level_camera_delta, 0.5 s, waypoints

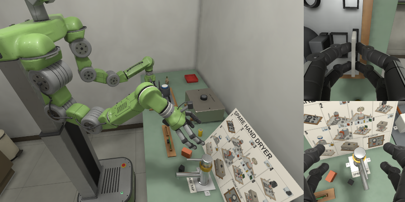R 136 490 451, 70 71 -9, -13 0 -99, 94, tips 19 -55 147, 18 55 147, -18 55 147, -18 -55 147. L -66 727 1193, 0 100 0, -100 0 -8, 0, tips 19 7 146, 18 -10 146, -18 -9 146, -18 7 146. Base. Camera 807, -5 58 82, 100 8 0

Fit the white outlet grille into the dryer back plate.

R500500500500500500501t500500500i500500500m500500500 L496506503498501498499t500487493i500519490m500520490r500481490 B500500500
